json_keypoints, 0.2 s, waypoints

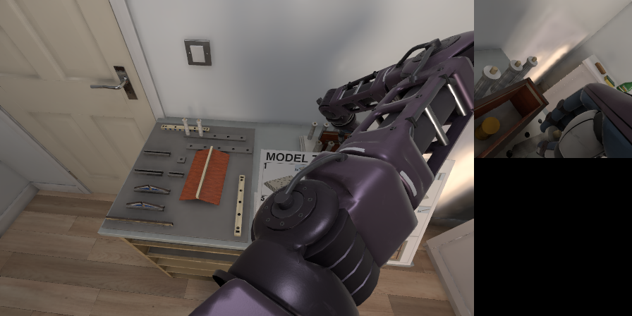R 58 -671 112, -7 -1 -100, -74 -67 6, 9, tips 13 28 105, 20 49 105, 5 50 105, -9 34 53, -18 33 48. Base. Head -56 50. Camera 92 -69 615, 36 -53 -77, -83 -56 0
{"arm": {"points": [67.2, -670.3, 232.0, 68.9, -661.7, 111.5, 47.6, -681.2, 113.3], "thumb": [12.6, 27.8, 104.6], "index": [19.7, 48.9, 105.5], "middle": [5.0, 50.0, 105.4], "ring": [-8.6, 33.6, 53.2], "little": [-18.0, 33.0, 48.2]}, "base": [0.0, 0.0, 0.000], "head": [-0.981, 0.877]}

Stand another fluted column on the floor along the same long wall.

{"arm": {"points": [67.5, -670.9, 228.1, 65.7, -665.8, 107.8, 50.9, -679.2, 109.2], "thumb": [12.6, 31.0, 104.4], "index": [19.9, 46.7, 105.2], "middle": [4.7, 48.2, 105.0], "ring": [-8.7, 33.8, 53.0], "little": [-17.7, 32.9, 48.2]}, "head": [-0.978, 0.876]}
